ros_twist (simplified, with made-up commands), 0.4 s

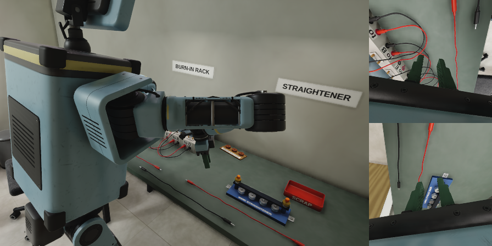R 362 -295 153, 17 -24 -96, 88 47 4, 28. L 384 36 152, 21 19 -96, -89 45 -11, 28. Base. Camera -275 -639 641, 73 55 -40, 62 -78 7

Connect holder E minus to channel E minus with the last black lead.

right_twist: {linear: {x: -0.123, y: -0.201, z: -0.060}, angular: {x: -0.04, y: 0.03, z: -0.64}}
right_gripper: {position: 0.028}
left_twist: {linear: {x: -0.163, y: -0.073, z: -0.058}, angular: {x: 0.08, y: 0.11, z: 0.62}}
left_gripper: {position: 0.028}
cmd_vel: {linear: {x: 0.000, y: 0.000}, angular: {z: 0.000}}
